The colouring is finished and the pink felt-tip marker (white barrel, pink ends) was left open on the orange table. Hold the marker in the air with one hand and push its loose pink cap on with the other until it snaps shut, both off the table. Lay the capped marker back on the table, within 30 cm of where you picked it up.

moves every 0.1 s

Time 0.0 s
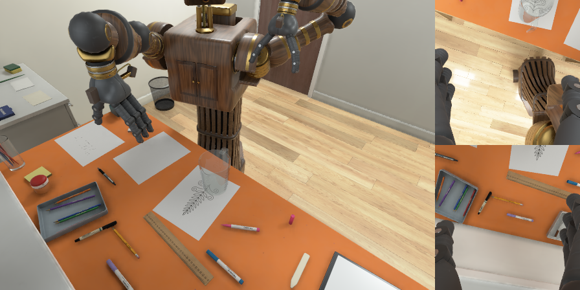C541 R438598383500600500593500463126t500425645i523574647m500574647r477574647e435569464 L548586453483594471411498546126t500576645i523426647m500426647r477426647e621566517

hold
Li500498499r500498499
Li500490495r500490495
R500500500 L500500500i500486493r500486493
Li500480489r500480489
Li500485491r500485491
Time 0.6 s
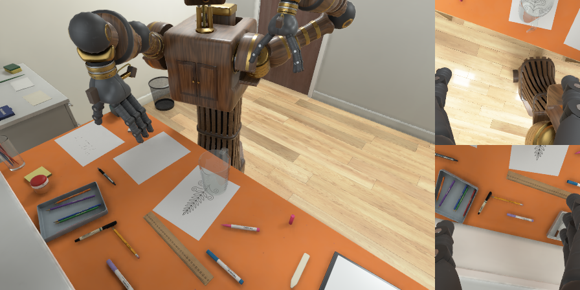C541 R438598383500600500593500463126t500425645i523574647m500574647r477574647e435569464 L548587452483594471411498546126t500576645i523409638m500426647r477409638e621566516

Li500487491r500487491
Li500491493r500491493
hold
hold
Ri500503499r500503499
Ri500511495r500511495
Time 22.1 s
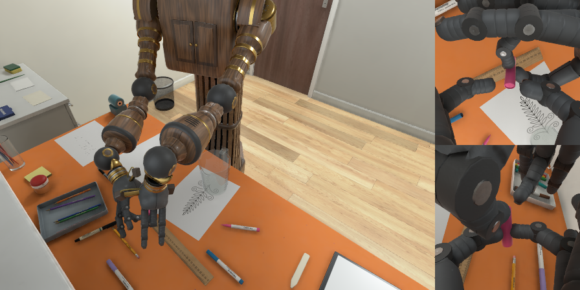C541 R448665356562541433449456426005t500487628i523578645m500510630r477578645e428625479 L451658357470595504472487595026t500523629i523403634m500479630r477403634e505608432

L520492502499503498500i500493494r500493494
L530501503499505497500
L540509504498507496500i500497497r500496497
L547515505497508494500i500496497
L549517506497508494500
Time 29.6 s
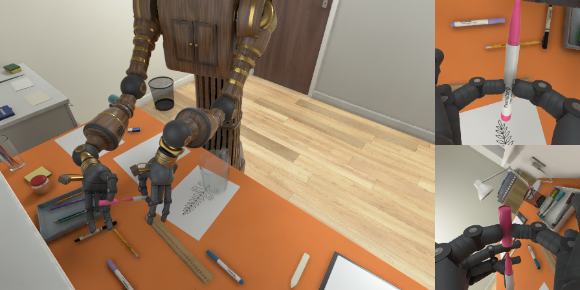C541 R431637349559497420456582464005t500487628i523578645m500510630r477578645e418622478 L448654365454583469440497580005t500514628i523422645m500491629r477422645e507635456

hold
hold
R500501503
R501502505
R504505507
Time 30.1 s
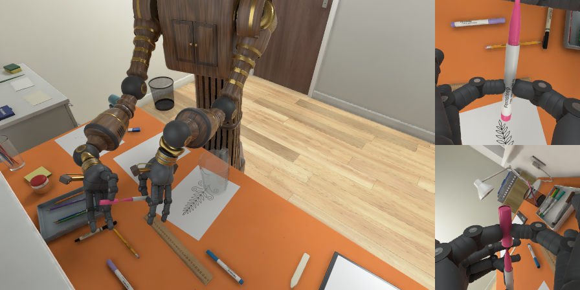C541 R431638350560497420456582464005t500487628i523578645m500510630r477578645e418623478 L448654365454583469440497580005t500514628i523422645m500491629r477422645e507635456

R507506508
R508507507
R509507507
R510507508
R510507508
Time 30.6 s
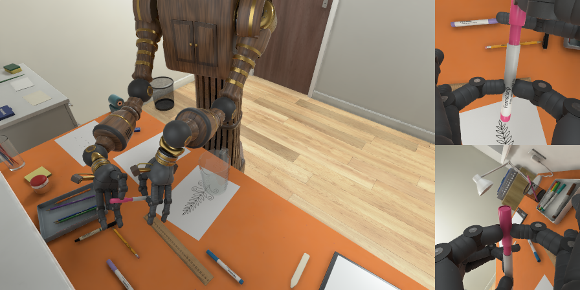C541 R436642355560497420456582464005t500487628i523578645m500510630r477578645e422629483 L448654365454583469440497580005t500514628i523422645m500491629r477422645e507635456

R509506507
R507506506
R506505505
R506505505
R506505505
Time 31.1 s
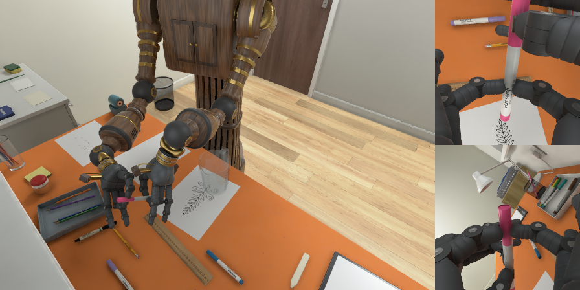C541 R439644357559497420455582464005t500487628i523578645m500510630r477578645e425632486 L448655365454584469440497580005t500514628i523422645m500491629r477422645e508635457

R506505505
hold
hold
Lt500486490m500520488
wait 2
R502503502
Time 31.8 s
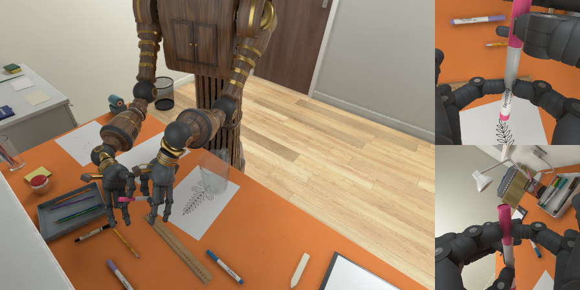C541 R439645357559497420455582464005t500487628i523578645m500510630r477578645e425633487 L448655365454584469440497580005t500514628i523422645m500491629r477422645e508636457

R501502500
R499500499
R497498498
R497497498
R497497498
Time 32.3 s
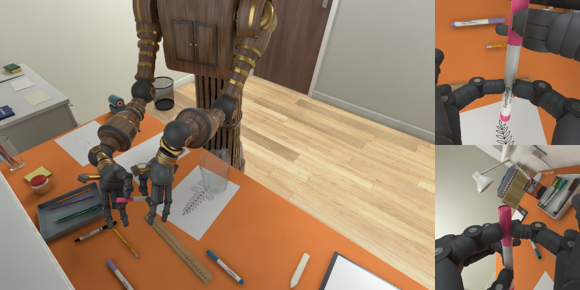C541 R438644356560497420456582464005t500487628i523578645m500510630r477578645e424631485 L448654365454583469440497580005t500514628i523422645m500491629r477422645e507635456

hold
hold
hold
Rt500507497m500487493
Rt500501500m500499500
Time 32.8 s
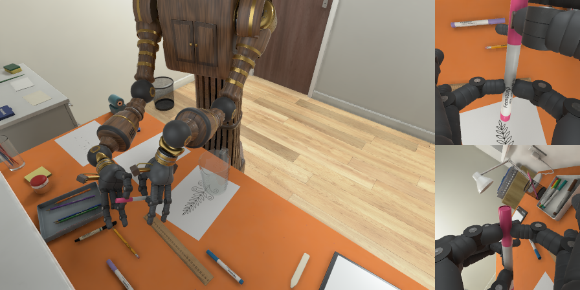C541 R438643356560497420456582464006t500486628i523578645m500510630r477578645e424631485 L448654365454583469440497580005t500514628i523422645m500491629r477422645e507635456

Rt500498500m500501500
Rt500497499m500502499
Rt500497499m500502499
hold
hold
Rt500500501i500512494m500502500r500512494
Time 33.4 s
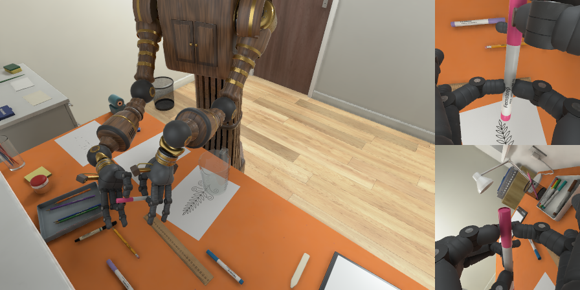C541 R437643356560497420456582464012t500483628i523578645m500513630r477578645e424631485 L448654365454583469440497580005t500514628i523422645m500491629r477422645e507635456

R499500502t500493501i500514492m500509500r500514492
R498500504t500488501i500514492m500514500r500514492
R495500508i500513491r500513491
R490499514i500511492m500508500r500511492
R486500520i500508494r500508494 L504501500500501499500
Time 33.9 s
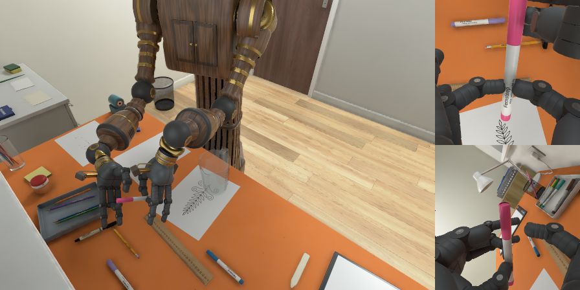C541 R435644359560498420455582465036t500472629i523598633m500526630r477598633e423634488 L448654365454583469440497580005t500514628i523422645m500491629r477422645e507635456

R483500524 L510503500499502497500
R483500523 L521506501499504494500
R487500518i500502498r500502498 L533510501498508491500
R493500511 L542514501498510489500
R498500504 L547516501498511487500
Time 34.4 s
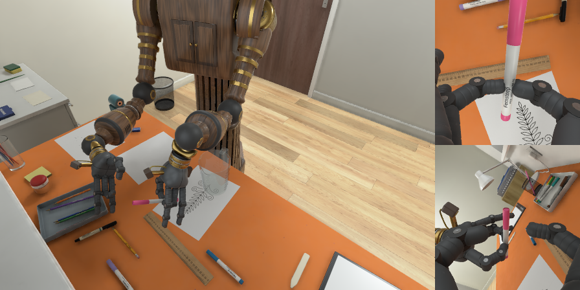C541 R427644370560498420456582464040t500470629i523601631m500528630r477601631e421641498 L462659365462588471449506586005t500514628i523422645m500491629r477422645e515638456

L548517501498512487500
L548517502499512487500
L547517501499513487500
L547519501500513488500
L546520501500513489500
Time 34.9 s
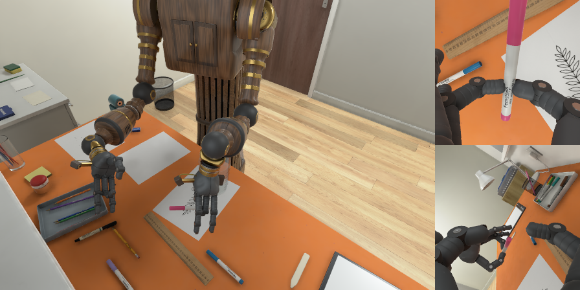C541 R427644370560497420456582464040t500470629i523601631m500528630r477601631e420641498 L489669366478595476475518595005t500514628i523422645m500491629r477422645e531642455

L546522502500513489500
L545523501500513490500
L544524501500512490500
L542526501500512491500
L540529501501511493500
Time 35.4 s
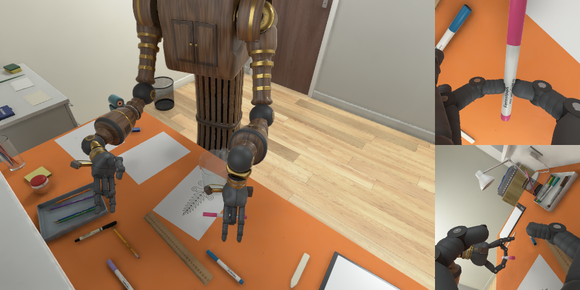C541 R427644370560497420456582464040t500470629i523601631m500528630r477601631e420641498 L514682366491598480503520598005t500514628i523422645m500491629r477422645e547643457

L533529501500509494500
L522528501500506496500
L512524501500503498500
L504519501
L500512500
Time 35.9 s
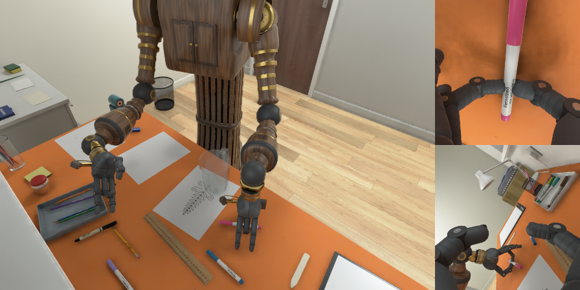C541 R427644370560497420456582464040t500470629i523601631m500528630r477601631e420641498 L525697367495598481514519597005t500514628i523422645m500491629r477422645e553644460

L500506500
L500502500
hold
hold
Lt500492495m500511495
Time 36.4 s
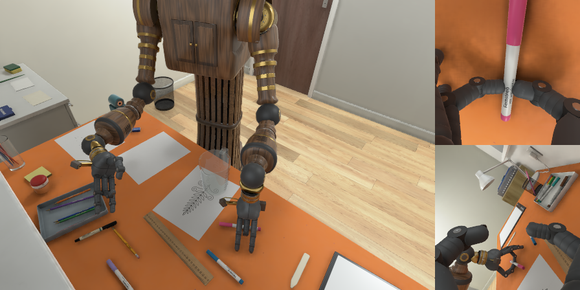C541 R427644370560497420456582464040t500470629i523601631m500528630r477601631e420641498 L525699367496598481514519597005t500513628i523422645m500491629r477422645e552644460

Lt500500501m500501500
Lt500502500m500499500
Lt500503500m500499499
Lt500505500m500498499
Li500498499m500498499r500498499
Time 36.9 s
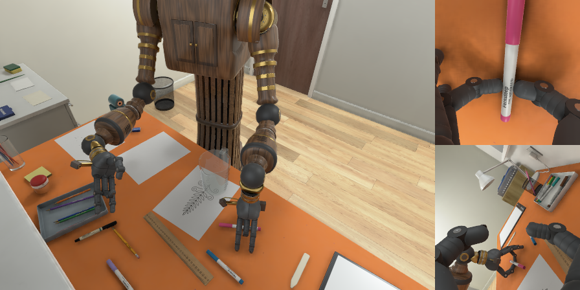C541 R427644370560497420456582464040t500470629i523601631m500528630r477601631e420641498 L525699367496598481514519597011t500516627i523422645m500487630r477422645e552644460

Lm500498499
Lt500504501
L500500500t500511502i500490495m500492500r500490495
L500498500t500514503i500486492m500490501r500484491
L500493501t500515503i500484490
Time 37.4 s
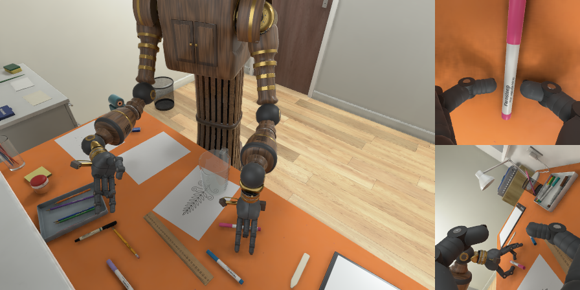C541 R427644370560497420456582464040t500470629i523601631m500528630r477601631e420641498 L525698367496598482514519597028t500525628i523411639m500479630r477410639e552644460

L500486502499500500500t500512503i500488491r500488492
L500478504497500500500t500502500i500490492r500491493
L501471508495500501500t500496499r500493494
L502466510494500501500t500494499i500496496
L502464511493500501500t500495500i500498498r500497498
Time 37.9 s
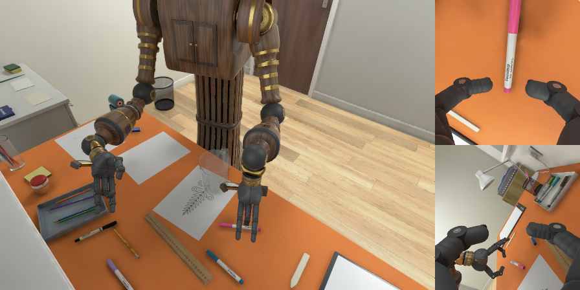C541 R427644370560497420456582464040t500470629i523601631m500528630r477601631e420641498 L526683370495596473514527595034t500528629i523399630m500476630r477399630e558645463

L501470511494500501500
L501480508496500501500
L500489504498500500500i500499500
L500495501499500500500
hold
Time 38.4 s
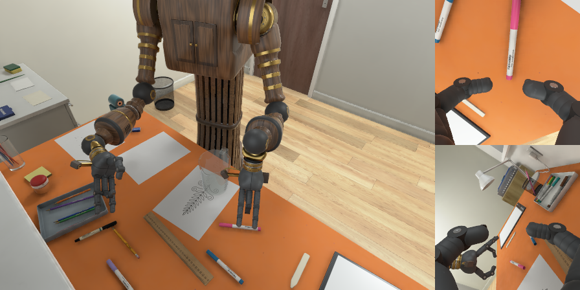C541 R427644370560497420456582464040t500470629i523601631m500528630r477601631e420641498 L526675373494594467513533593032t500526629i523397629m500476630r477397629e563646467

hold
hold
hold
hold
hold
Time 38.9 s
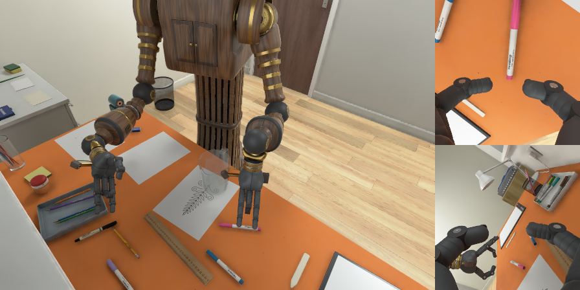C541 R427644370560497420456582464040t500470629i523601631m500528630r477601631e420641498 L526675373494594467513533593032t500526629i523397629m500476630r477397629e563646467

hold
hold
hold
hold
hold
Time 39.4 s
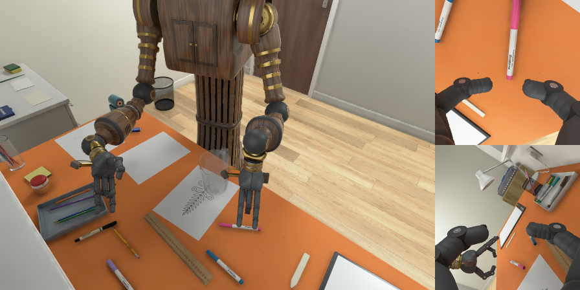C541 R427644370560497420456582464040t500470629i523601631m500528630r477601631e420641498 L526675373494594467513533593032t500526629i523397629m500476630r477397629e563646467

done
